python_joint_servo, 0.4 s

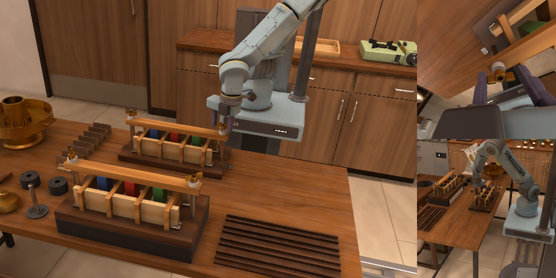R joints -44 38 -64 129 38 52 -47, 436 -31 158, 0 0 -100, -39 -92 0, 50. Torso joints 592. Base. Camera 1417 124 704, -84 -19 -51, -24 97 5
arm.servo_j([-0.763, 0.664, -1.119, 2.256, 0.663, 0.914, -0.824])
arm.gripper.move(0.050)
torso.move(0.592)
base.move(0.000, 0.000, 0.000)

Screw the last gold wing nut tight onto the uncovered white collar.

arm.servo_j([-0.658, 0.682, -1.106, 2.207, 0.642, 0.944, -0.833])
arm.gripper.move(0.043)
